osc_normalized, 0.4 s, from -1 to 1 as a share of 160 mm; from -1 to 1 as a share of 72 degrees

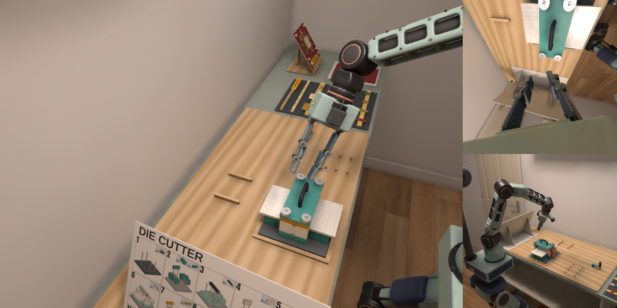R 451 -63 1094, 21 50 -84, -90 -23 -36, 36. Base. Camera 340 538 1657, 35 -67 -65, -90 -43 -4

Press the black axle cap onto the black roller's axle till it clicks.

[0.000, 0.000, 0.000, 0.000, 0.000, 0.000, 0.47, -0.008, 0.365, 0.000]
